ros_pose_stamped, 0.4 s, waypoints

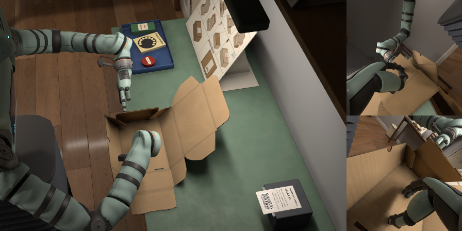R 464 -45 815, 0 0 -100, 3 100 0, 53, tips 14 7 105, 17 73 105, 3 73 105. L 441 134 878, 1 -36 -93, -3 93 -36, 0, tips 28 -65 80, 24 -94 101, 5 -34 54. Base. Camera 399 -1007 2095, 12 65 -75, 98 -19 -1
right_pose: {position: {x: 0.4643, y: -0.0452, z: 0.8149}, orientation: {x: 0.013, y: 1.000, z: 0.001, w: 0.002}}
right_gripper: {position: 0.0533}
right_thumb: {thumb_x: 0.0135, thumb_y: 0.0068, thumb_z: 0.1049}
right_index: {index_x: 0.0173, index_y: 0.0727, index_z: 0.1049}
right_middle: {middle_x: 0.0033, middle_y: 0.0725, middle_z: 0.1051}
left_pose: {position: {x: 0.4409, y: 0.1342, z: 0.8784}, orientation: {x: -0.014, y: 0.983, z: -0.181, w: 0.003}}
left_gripper: {position: 0.0000}
left_thumb: {thumb_x: 0.0277, thumb_y: -0.0652, thumb_z: 0.0796}
left_index: {index_x: 0.0240, index_y: -0.0942, index_z: 0.1013}
left_middle: {middle_x: 0.0048, middle_y: -0.0339, middle_z: 0.0538}
base: {forward: 0.0000, left: 0.0000, turn_left: 0.000}

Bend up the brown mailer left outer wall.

right_pose: {position: {x: 0.4651, y: -0.0459, z: 0.8061}, orientation: {x: 0.015, y: 1.000, z: -0.004, w: 0.000}}
right_gripper: {position: 0.0572}
right_thumb: {thumb_x: 0.0136, thumb_y: 0.0065, thumb_z: 0.1053}
right_index: {index_x: 0.0174, index_y: 0.0727, index_z: 0.1050}
right_middle: {middle_x: 0.0017, middle_y: 0.0779, middle_z: 0.1063}
left_pose: {position: {x: 0.4514, y: 0.1831, z: 0.9436}, orientation: {x: -0.015, y: 0.994, z: -0.112, w: 0.004}}
left_thumb: {thumb_x: 0.0282, thumb_y: -0.0647, thumb_z: 0.0793}
left_index: {index_x: 0.0239, index_y: -0.0912, index_z: 0.1023}
left_middle: {middle_x: 0.0050, middle_y: -0.0340, middle_z: 0.0540}
base: {forward: -0.0001, left: 0.0001, turn_left: 0.000}
